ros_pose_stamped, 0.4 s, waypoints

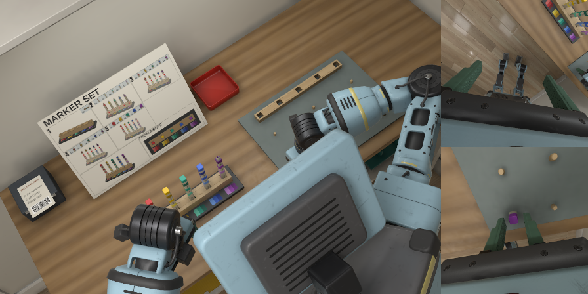R 331 -407 40, 0 0 -100, -50 -87 0, 32. L 422 54 423, 0 0 -100, 0 -100 0, 110. Base. Camera 92 228 1481, 30 -36 -88, -89 -43 -13
right_pose: {position: {x: 0.3312, y: -0.4075, z: 0.0402}, orientation: {x: 0.966, y: -0.258, z: 0.000, w: 0.001}}
right_gripper: {position: 0.0324}
left_pose: {position: {x: 0.4223, y: 0.0542, z: 0.4233}, orientation: {x: 1.000, y: 0.000, z: 0.001, w: 0.000}}
left_gripper: {position: 0.1100}
base: {forward: 0.0000, left: 0.0000, turn_left: 0.000}

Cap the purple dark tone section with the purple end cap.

right_pose: {position: {x: 0.3339, y: -0.4084, z: 0.0242}, orientation: {x: 0.967, y: -0.256, z: 0.004, w: 0.002}}
left_pose: {position: {x: 0.4218, y: 0.0535, z: 0.4227}, orientation: {x: 1.000, y: 0.000, z: 0.001, w: 0.000}}
base: {forward: 0.0002, left: 0.0004, turn_left: 0.000}
